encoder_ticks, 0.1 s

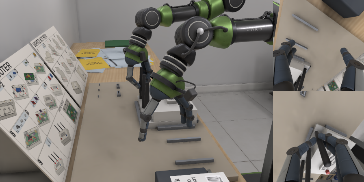R joints -16 9 77 9 -57 162, 532 -83 102, -14 -8 -99, -85 -50 16, 4, tips 0 -13 145, 12 7 145, -12 10 146. L joints 1 -2 90 -19 -52 -149, 511 257 108, 0 0 -100, 91 42 0, 122, tips 0 70 145, 12 -69 146, -12 -69 146. Torso joints 776. Base. Camera 642 804 435, -10 -92 -38, -99 11 -1
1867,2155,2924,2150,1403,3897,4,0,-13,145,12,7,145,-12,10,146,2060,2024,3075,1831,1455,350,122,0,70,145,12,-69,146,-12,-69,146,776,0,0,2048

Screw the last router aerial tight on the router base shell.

1867,2152,2928,2157,1405,3883,4,0,-14,145,12,8,145,-12,11,146,2060,2024,3075,1831,1455,350,122,0,70,145,12,-69,147,-12,-69,146,776,0,0,2048
